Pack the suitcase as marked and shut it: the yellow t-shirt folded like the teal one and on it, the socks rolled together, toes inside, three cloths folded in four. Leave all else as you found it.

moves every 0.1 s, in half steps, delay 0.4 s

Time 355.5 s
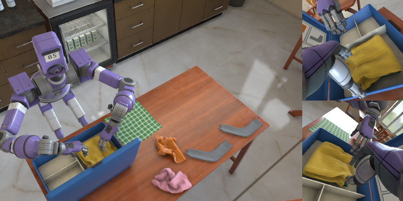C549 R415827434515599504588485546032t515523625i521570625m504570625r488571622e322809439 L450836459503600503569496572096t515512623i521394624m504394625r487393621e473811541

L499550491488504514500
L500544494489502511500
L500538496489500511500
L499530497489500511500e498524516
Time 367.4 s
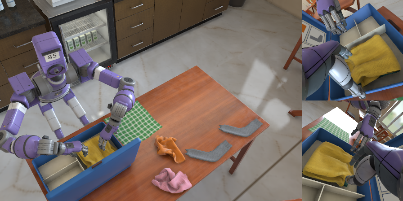C549 R415827434515599504588485546032t515523625i521570625m504570625r488571622e323809440 L451833460507599507567490573096t515512623i521394624m504394625r487393621e473808541

B501520500
B502522500
B502524500
B502526500
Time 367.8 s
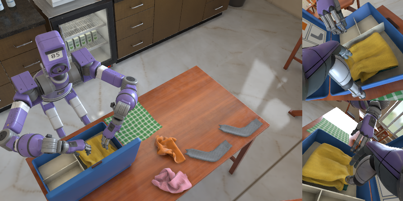C549 R419828437515599504588485546032t515523625i521570625m504570625r488571622e327809442 L455833463507599507567490573096t515512623i521394624m504394625r487393621e477808543

B502529500
B502530500
B502532500
B502534500
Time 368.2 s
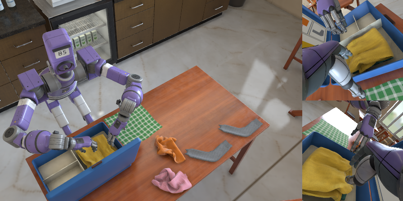C549 R428828443515599504588485546032t515523625i521570625m504570625r488571622e337809449 L464833468507599507567490573096t515512623i521394624m504394625r487393621e487808550

B502535500
B502537500
B503538500
B503538500
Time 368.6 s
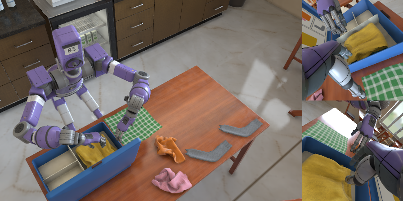C549 R440827450515599504588485546032t515523625i521570625m504570625r488571622e349809456 L476833476507599507567490573096t515512623i521394624m504394625r487393621e499808558

B503538500
B502539500
B502539500
B503540500
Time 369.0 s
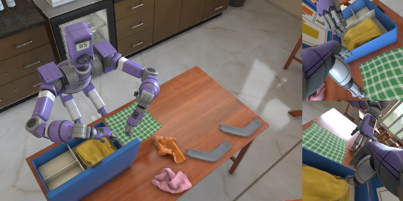C549 R452827458515599504588485546032t515523625i521570625m504570625r488571622e359809463 L488833484507599507567490573096t515512623i521394624m504394625r487393621e509808564

B503539501
B503538501
B502537500
B502537500
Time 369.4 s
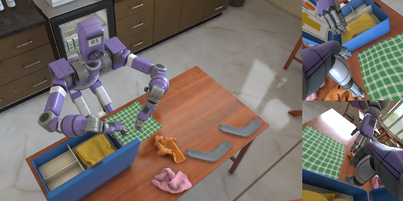C549 R468827469515599504588485546032t515523625i521570625m504570625r488571622e377809475 L504833495507599507567490573096t515512623i521394624m504394625r487393621e527808576

B502536500
B503534500
B503533500
B502532500
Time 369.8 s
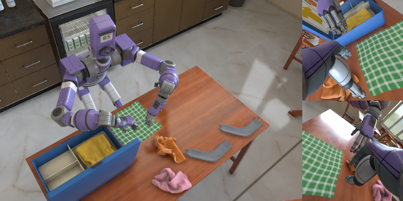C549 R482827478515599504588485546032t515523625i521570625m504570625r488571622e391809484 L518833504507599507567490573096t515512623i521394624m504394625r487393621e541808586

B502529500
B502528500
B502526500
B501524500
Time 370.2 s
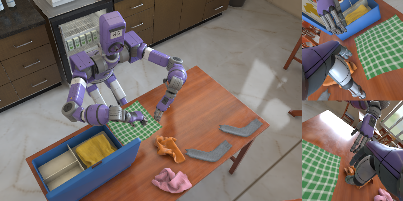C549 R493827486515599504588485546032t515523625i521570625m504570625r488571622e401809491 L529833511507599507567490573096t515512623i521394624m504394625r487393621e551808592

B501521500
B501518500
B501516500
B501513500
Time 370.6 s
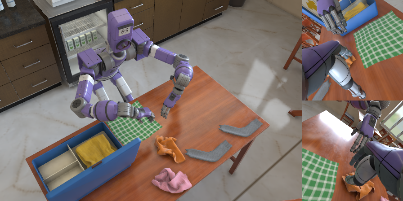C549 R504827493514599504588486546032t515523625i521570625m504570625r488571622e411809497 L540833518507599507567490573096t515512623i521394624m504394625r487393621e561808599

B501510500
B501508500
B501505500
hold
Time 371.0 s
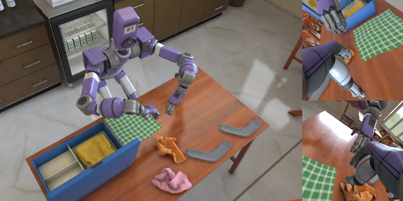C549 R511827498514599504588486546032t515523625i521570625m504570625r488571622e419809503 L547833524507599507567490573096t515512623i521394624m504394625r487393621e569808604

B502503500
B505507500
B509512500
B513517500
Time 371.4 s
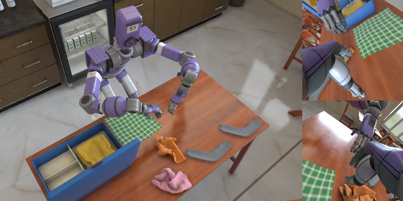C549 R514827499514599504588486546032t515523625i521570625m504570625r488571622e421809504 L550833525507599507567490573096t515512623i521394624m504394625r487393621e571808605

B517522500
B520526500
B523529500
B525531500
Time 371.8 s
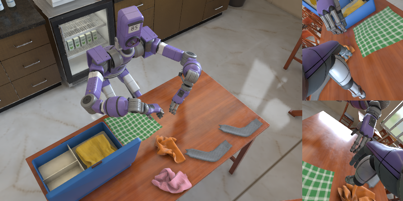C549 R517827499515599504588485546032t515523625i521570625m504570625r488571622e425809504 L553833525507599507567490573096t515512623i521394624m504394625r487393621e575808605

B526534500
B527535500
B528536500
B528537500
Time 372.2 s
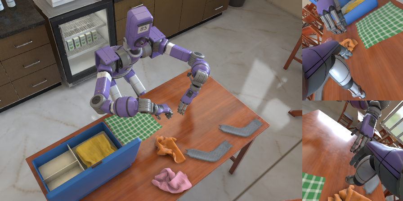C549 R533827499515599504588485546032t515523625i521570625m504570625r488571622e443809504 L569833525507599507567490573096t515512623i521394624m504394625r487393621e593808605

B528536500
B527535500
B525532500
B524530500
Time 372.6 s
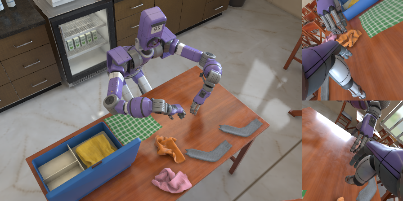C549 R553827499514599504588486546032t515523625i521570625m504570625r488571622e463809504 L589833525507599507567490573096t515512623i521394624m504394625r487393621e613808605

B521526500
B517523500
B514519500
B511513500
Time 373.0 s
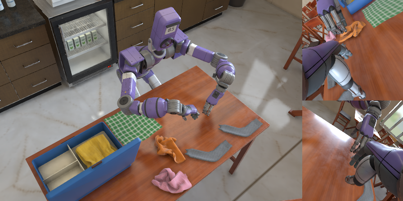C549 R572827499514599504588486546032t515523625i521570625m504570625r488571622e482809503 L608833525507599507567490573096t515512623i521394624m504394625r487393621e631808605

B507508500
B503504500
hold
hold
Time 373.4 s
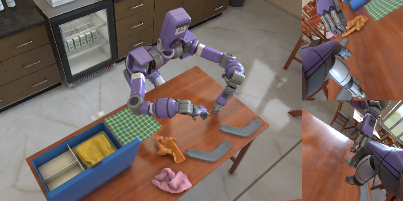C549 R584827499514599504588486546032t515523625i521570625m504570625r488571622e492809503 L620833525507599507567490573096t515512623i521394624m504394625r487393621e642808605

hold
hold
hold
hold
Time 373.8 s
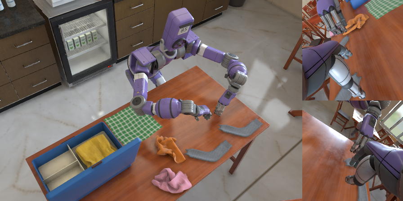C549 R586827499514599504588486546032t515523625i521570625m504570625r488571622e494809503 L622833524507599507567490573096t515512623i521394624m504394625r487393621e643808605

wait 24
R496504490500506500500t500502500r500497500 L501500487499492502500t500488502i500511502m500506501r500506500
R490508477501512503500t500507499i500497500m500499500 L502502473497484501500t500482502i500516502m500512501r500512500
R486512464501518503500t500503500i500498500m500498500r500498500 L504502458496476500500t500483501i500516501m500512500r500512500
R484516459501522503500t500503499m500499500r500499500 L504504452495472502500t500487500i500511500m500511500r500512500
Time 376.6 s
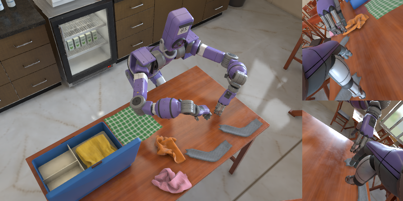C549 R586827499514599504588486546032t515523625i521570625m504570625r488571622e494809503 L622833524507599507567490573096t515512623i521394624m504394625r487393621e643808605

R483518456500524504500t501507498i500496499m500497499 L503506450494470504500t500488500i500511500m500511500r500512500
R485518457500524504500t500499500i500499500m500499500 L505508450495470502500t500486500i500512500m500512500r500512500
R486520460501524503500 L505510450495470502500t500486500i500511500m500512500r500512500
R487520462501524503500 L504510452493470501500t500490500i500512500m500512500r500512500
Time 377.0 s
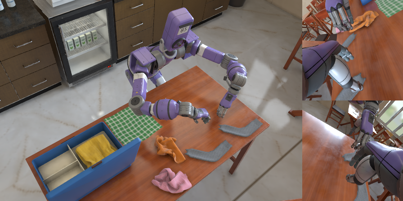C549 R584829493513599503592486537026t515528624i521568625m504569625r488568622e492809503 L623833518505600506557492582072t515495624i521410626m504405626r487405621e642808602

R489522463500524504500 L504514452493470501500t500492500i500510500m500512500r500512500
R491522464500524504500 L504514452495470502500t500499500i500506500m500512500r500510500
R490522466501524503500 L506514453495468502500t500498500i500504500m500506500r500505500
R492522467499522502500 L504514452496468500500t500500499m500501500r500503500
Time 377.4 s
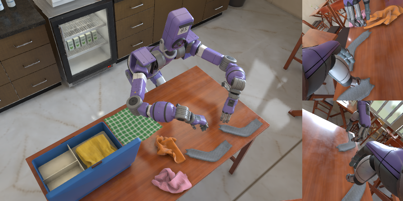C549 R580834483511599501598489517025t515527624i521567625m504568625r488568621e487810504 L624835505502600503534497594040t515478624i521425626m504421626r487422622e638808596

R493524469499520504500 L503518456498470499500t500494499i500505499m500500499
R495528470500522504500e496498500 L504522454498470499500t500501500i500501500m500501500e473494470
R495530470501522503500 L505526455498470499500t500496499i500503499m500503499e472494469
R495528470499522502500 L505528455498468499500t500501500i500498500m500502500
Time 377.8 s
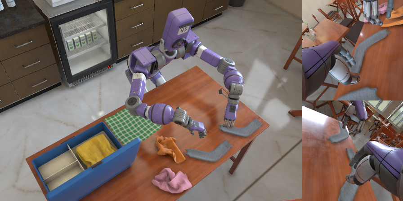C549 R578839475508600500600492499026t515527624i521567625m504568625r488568621e486811504 L625839495500600500511500599029t515475624i521432626m504431626r487431622e634809590

R496528473499522502500 L505530457498470499500
R498530473501520503500 L505534457498470499500t500501501
R500534474500520504500 L505538457498468499500
R501534477499520504500 L504538458497470497500
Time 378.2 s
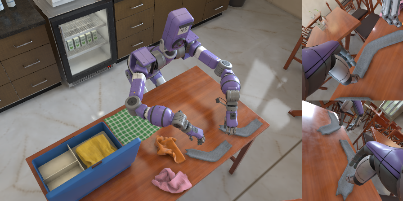C549 R577845468506600499598494482026t515527624i521567625m504568625r488568621e485811504 L626844485500600499487501599024t515472623i521435625m504433625r487432621e627808583

R500526483499518502500 L503532467499476497500
R501518487500512500500 L503522476498482499500e450490469
R500510494500506500500 L503512486498490499500
L501502496
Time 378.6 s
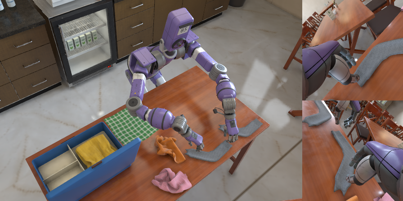C549 R576852463503600499594497467026t515527624i521567625m504568625r488568621e487813504 L627852475501600498465502594026t515474624i521433625m504433625r487432621e616809574

R500500500
hold
hold
hold
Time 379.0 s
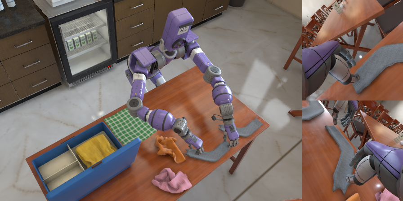C549 R577855461503600499592497462026t515527624i521567625m504568625r488568621e487814504 L627855472501600498457503590026t515473624i521433625m504433625r487432621e608808570

R500510500 L500510500
R502520501 L498520499
R502528501 L494528498
R504532501 L494532500
R504536501 L496536500
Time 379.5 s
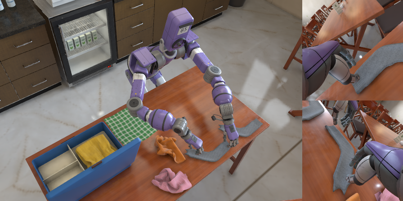C549 R576855461503600499592497462026t515527624i521567625m504568625r488568621e487814504 L627855472501600497457503590026t515473624i521433625m504433625r487432621e609808570

R504534501 L496534500
R502528501 L496526500
R502520501 L498520499
L498510499
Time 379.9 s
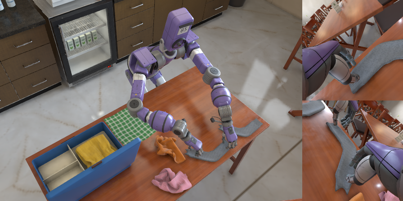C549 R577862461503600499592497462026t515527624i521567625m504568625r488568621e488817505 L626862472501600498457503590026t515473624i521433625m504433625r487432621e607812570

R500504500
hold
hold
Rt500502500i500498500m500498500r500497500 Lt500497500i500502500m500503500r500503500
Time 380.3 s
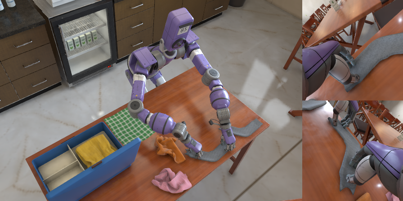C549 R578866461503600499592497462026t515526624i521567625m504568625r488568621e488819505 L625867472501600497457503590026t515474624i521433625m504433625r487432621e606814570

Rt500504500i500496500m500496500r500495500 Lt500495500i500504500m500505500r500505500
Ri500496500m500496500
Rt500504500i500496500m500495500r500495500 Lt500495500i500504500m500505500r500505500
Rt500504500i500496500m500495500r500495500 Lt500496500i500504500m500505500r500505500
Ri500496500m500495500r500495500 Lt500496500i500504500m500505500r500505500
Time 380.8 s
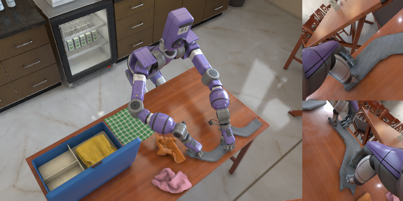C549 R578866461503600499592497462023t515527624i521565625m504566625r488565622e488819505 L625867472501600498457503590022t515471624i521435625m504435625r487434622e606814570

Rt500504500i500495500m500495500r500495500 Lt500496500i500504500m500505500r500505500
Rt500504500i500495500m500495500r500495500 Lt500495500i500504500m500505500r500505500
Rt500504500i500495500m500495500r500495500 Lt500495500i500505500m500505500r500505500
Rt500504500i500495500m500495500r500495500 Lt500495500i500505500m500505500r500505500
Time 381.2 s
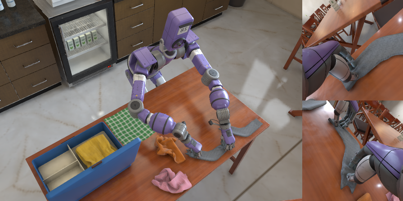C549 R578866461503600499592497462014t515532624i521560625m504560625r488559622e488819505 L625867472501600498457503590011t515466624i521439625m504441625r487440622e606814570

Rt500504500i500495500m500495500r500495500 Lt500495500i500505500m500505500r500505500
Rt500505500i500494500m500495500r500495500 Lt500494500i500505500m500506500r500505500
Rt500505500i500494499m500494500r500495500 Lt500492499i500505499m500506499r500505500
Rt500505500i500494499m500494500 Lt500495499i500506499
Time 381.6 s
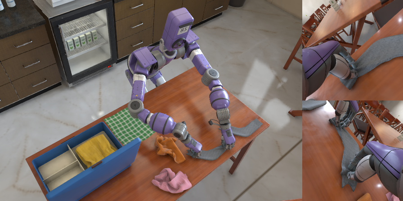C549 R578866461503600499592497462005t515535624i521555626m504555626r488553622e488819505 L625867472501600498457503590002t515462625i521445625m504446626r487446622e606814570

Rt500507499m500495499 Lt501493498i499504499m500504498
Rt501506499i500497499m500498499 Lt501488496i499506498m500505497
Rt501511497i499495498m500496498 Lt501483495i499508497m500506497
Rt502515495i499493497m501495497 Lt502482494i499508497m501506497
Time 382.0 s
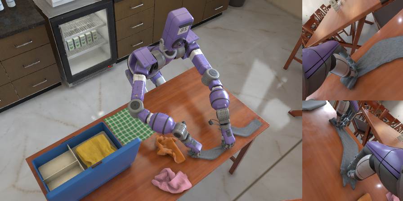C549 R578866461503600499592497462000t515537625i521551626m504550626r487548622e488819505 L625866472501600497457503590000t515462626i522447626m504449627r487452622e606814570

Rt502516494i499492497m501494497
Lt502482494
hold
hold
hold
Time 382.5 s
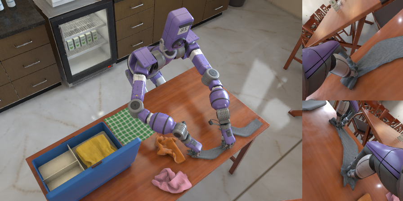C549 R578866461503600499592497462000t514538625i521549625m504549626r487547622e488819505 L625866472501600497457503590000t515462626i521449626m504450626r487453622e606814570

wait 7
R498494499 L502492501
R500480500 L502478501
R502464501 L502464501
R505454504e500472496 L504456501
R510454508e504474495 L509456506
R514460512 L513458510
R521462517 L521462517
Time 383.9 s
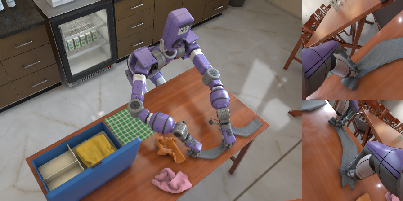C549 R578864461503600499592497462000t514538625i521549625m504549626r487547622e488818505 L625864472501600498457503590000t515462626i521449626m504450626r487453622e608812570

R524464521 L526464521
R522472520 L525472519
R517482516 L520482515
R511492509 L511492509
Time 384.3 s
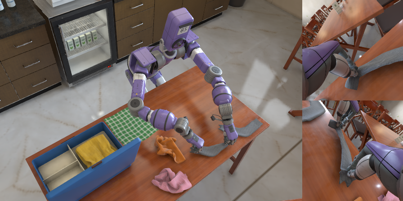C549 R580854463503600499592497462000t514538625i521549625m504549626r487547622e490813504 L628854473501600497457503590000t515462626i521449626m504450626r487453622e613808573

R504498501
hold
hold
hold
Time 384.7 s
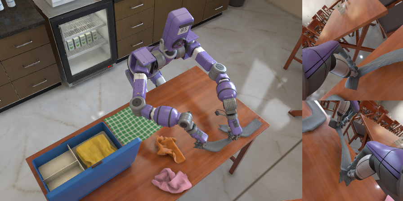C549 R585849467503600499592497462000t514538625i521549625m504549626r487547622e492811504 L633849477501600497457503590000t515462626i521449626m504450626r487453622e618806576

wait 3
R516496513 L517496511e515492510
R536490528 L538490524
R555486540 L557486536
R562486544 L563486541
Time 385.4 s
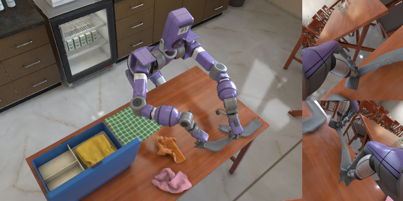C549 R585849467503600499592497462000t514538625i521549625m504549626r487547622e492811504 L633849477501600498457503590000t515462626i521449626m504450626r487453622e618806576

R566488546 L567488542
R567490549e555488503 L569490543
R567492547 L569494543
R567496547500502500500 L570496546
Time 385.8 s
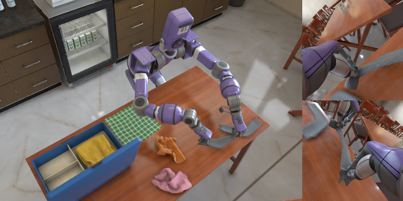C549 R593846474503600499592497462000t514538625i521549625m504549626r487547622e500810504 L642846483501600497457503590000t515462626i521449626m504450626r487453622e626805582

R567500549 L568500545e529498535
R567502547 L568502545e526496532
R569504547 L570504546500502500500
R567506547 L570506546
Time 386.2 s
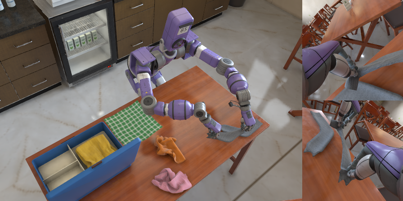C549 R608844484503600499592497462000t514538625i521549625m504549626r487547622e513809505 L657844493501600497457503590000t515462626i521449626m504450626r487453622e634806590

R566508544498502499500 L568510545
R566510544e562496529 L566512544
R556510538e550494527 L555510535
R539508527 L541506525
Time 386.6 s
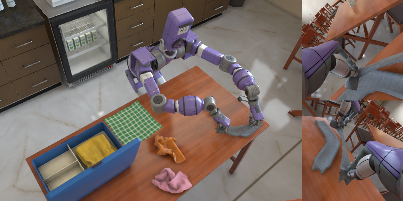C549 R621845493502600499592498461000t514538625i521549625m504549626r487547622e524808508 L670845502501600497458503591000t515462626i521449626m504450626r487453622e638806596

R519504512 L519504512500502500500
R505502504
R500500500 L500500500
hold
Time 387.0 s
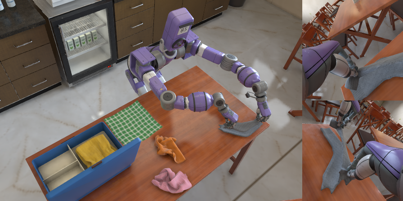C549 R635847503502600499592497460000t514538625i521549625m504549626r487547622e536808514 L684847511501600497458503591000t515462626i521449626m504450626r487453622e641807600

hold
hold
R503496482502502501500 L498496488494500493500
R504492463501502503500 L497492480487498488500
R505492455501500503500 L499494480483498484500
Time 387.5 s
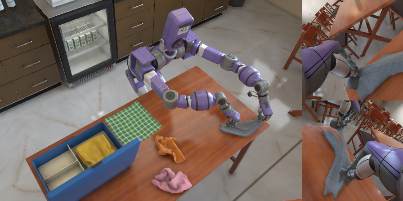C549 R638847504503600499592497460000t514538625i521549625m504549626r487547622e539808515 L687847512501600497459503591000t515462626i521449626m504450626r487453622e641807600

R506496457501500503500 L499498482480498481500
R507506473502500505500 L498506488483500482500
R504514489503500508500 L498516495492500488500
R501522498503500508500 L500524500499498493500e503506508
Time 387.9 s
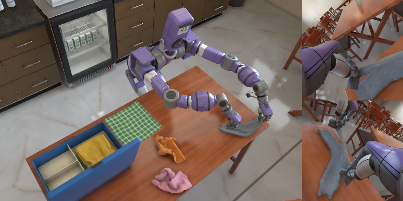C549 R638846498501600500592499460000t514538625i521549625m504549626r487547622e541807517 L687846509509599489459513590000t515462626i521449626m504450626r487453622e642809603

R500526504503500510500 L497526501504498495500
R500524517504500510500 L498522510509498495500
R499518530504500512500 L498518516512500496500
R495516533504500512500 L500518522513500499500
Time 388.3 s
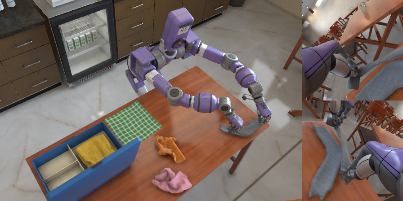C549 R639849494496600502592504460000t514538625i521549625m504549626r487547622e546807521 L687849507518597482460524588000t515462626i521449626m504450626r487453622e644812608

R497518529504500510500 L499518519513498499500
R498522527504500510500 L498522516513498499500
R498524525504500510500 L498522514512500498500
R497524523503500508500 L498524514509500499500
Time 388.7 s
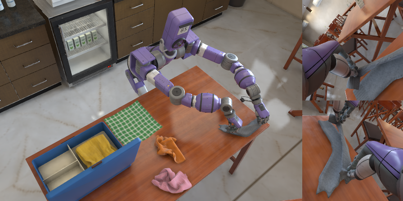C549 R638853500488599505591513460000t514538625i521549625m504549626r487547622e549807523 L686853510521597490460518590000t515462626i521449626m504450626r487453622e644812608

R496524520502500505500e500502500 L499524513508500501500
R498526516 L501526509507500505500
R497524512501500498500 L500524506504500506500
R498522510 L498520506502500505500
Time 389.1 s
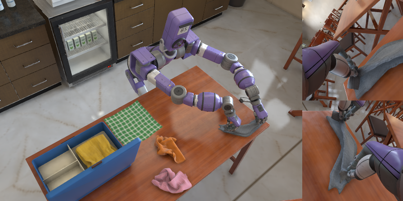C549 R638858505481598508590520461000t514538625i521549625m504549626r487547622e551809525 L686858514522597498459511591000t515462626i521449626m504450626r487453622e644813608

R498514506 L500514504
R499508504 L501508503
hold
hold
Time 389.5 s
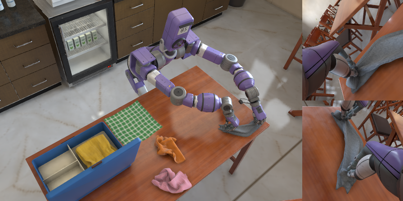C549 R637863508481598508590521461000t514538625i521549625m504549626r487547622e551810525 L686863516519598502459506591000t515462626i521449626m504450626r487453622e644815608

hold
R500500500499500497500t502514496i499495498m500497498r500502500 L500500500499500502500t501485495i500506498m500503498r500498500
Rt501502498i500506501m499507500r500507500 Lt501497498i500495500m499493499r499489501
R500500500499500497500t501489499i500517502m500516500r499519502 Lt500511499i500484500m500486500r499480501
R500498500499500497500t501484499i500520501m500519500r500519500 L500500500499500502500t500516499i500480500m500483500r499476501
